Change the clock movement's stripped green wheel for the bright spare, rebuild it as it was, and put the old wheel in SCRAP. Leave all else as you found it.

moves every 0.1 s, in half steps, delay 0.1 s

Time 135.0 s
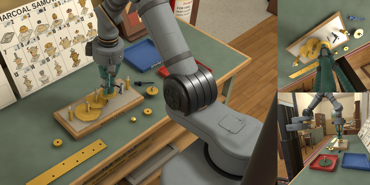C542 R486735505500600500561500579011e507615474

R500524500
R500510500
R500502500
hold
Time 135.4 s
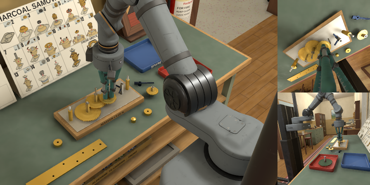C542 R486737505500600500561500579011e507616475

hold
R500502500500500500513
R500500500
hold
R500496500
R500486500
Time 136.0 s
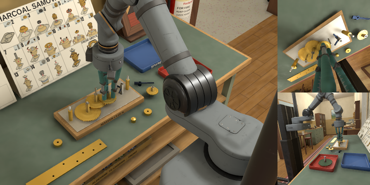C542 R486737505500600500561500579024e507616475

R500470500
R503454499
R508444503500500500504
R527452511
